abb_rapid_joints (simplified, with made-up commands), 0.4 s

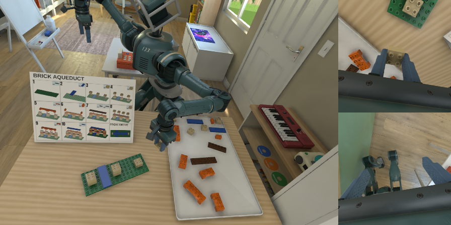R joints 149 47 -117 108 -49 97 -126, 359 -211 1074, 0 0 -100, 0 -100 0, 110. L joints 88 101 -78 106 -86 99 11, 305 530 891, 0 -1 -100, 10 -100 1, 30. Torso joints 268. Base. Camera 645 894 1526, -52 -54 -66, -80 57 17
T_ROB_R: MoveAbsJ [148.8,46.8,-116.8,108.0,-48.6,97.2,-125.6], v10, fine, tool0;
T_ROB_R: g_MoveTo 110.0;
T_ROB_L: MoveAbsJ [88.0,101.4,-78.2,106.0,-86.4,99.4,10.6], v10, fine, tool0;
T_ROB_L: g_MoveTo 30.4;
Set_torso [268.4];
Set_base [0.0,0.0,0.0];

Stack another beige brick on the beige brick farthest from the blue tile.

T_ROB_R: MoveAbsJ [148.8,46.8,-116.8,108.0,-48.6,97.3,-125.6], v10, fine, tool0;
T_ROB_L: MoveAbsJ [85.5,85.9,-76.8,92.1,-89.3,98.6,2.2], v300, fine, tool0;
T_ROB_L: g_MoveTo 0.0;
Set_base [-0.1,0.0,0.0];
